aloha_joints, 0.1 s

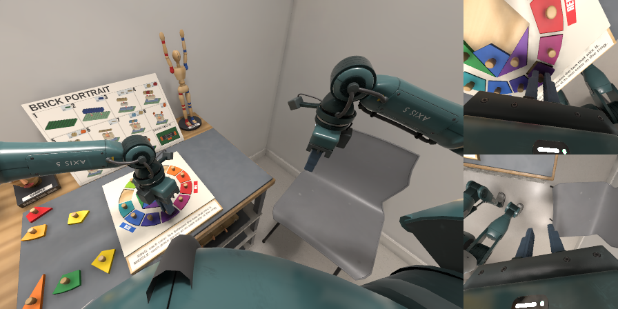R joints 62 69 -51 126 -90 106 9, 352 -291 205, 0 0 -100, 71 -70 -1, 28. L joints 90 32 -112 103 -85 69 29, 398 104 58, -15 -5 -99, -63 -76 14, 11. Torso joints 403. Base. Camera 108 -20 533, 69 -17 -71, -24 -97 0
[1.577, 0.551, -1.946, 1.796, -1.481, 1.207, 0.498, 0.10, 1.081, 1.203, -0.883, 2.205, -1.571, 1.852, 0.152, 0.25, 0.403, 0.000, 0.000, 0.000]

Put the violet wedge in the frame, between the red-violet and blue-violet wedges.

[1.575, 0.555, -1.950, 1.791, -1.496, 1.199, 0.494, 0.00, 1.081, 1.204, -0.883, 2.205, -1.571, 1.851, 0.152, 0.25, 0.403, 0.000, 0.000, 0.000]
